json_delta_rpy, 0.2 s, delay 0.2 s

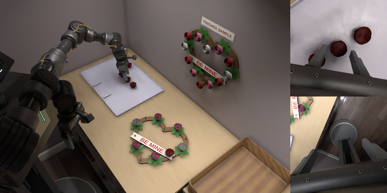R 316 21 419, 0 0 -100, 0 -100 0, 110. L 281 757 62, 17 2 -99, 11 -99 0, 57. Base. Camera 700 -455 1190, -16 67 -72, 98 22 -2

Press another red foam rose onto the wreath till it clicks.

{"left": {"position": {"x": 0.3, "y": 0.4, "z": -6.9}, "grip": 0.35}}
